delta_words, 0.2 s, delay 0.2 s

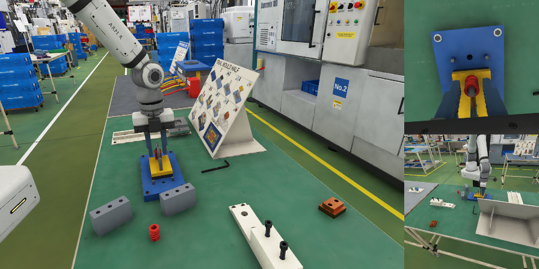R -145 338 660, 1 100 0, 97 -1 26, 30. Base. Camera 405, -2 40 91, 100 4 0

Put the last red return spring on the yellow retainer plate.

R right 2 up 64 near 19
